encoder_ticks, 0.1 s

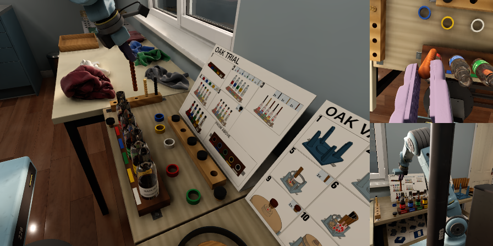R joints -67 22 -68 100 19 59 133, 557 145 281, 40 13 -91, 32 -95 0, 12. Torso joints 405. Base. Camera 460 -444 477, 33 73 -60, 91 -41 1
1290,2304,1276,3180,2266,2719,3558,12,405,0,0,2048

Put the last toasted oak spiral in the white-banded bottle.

1301,2269,1241,3212,2238,2716,3552,0,405,0,0,2048
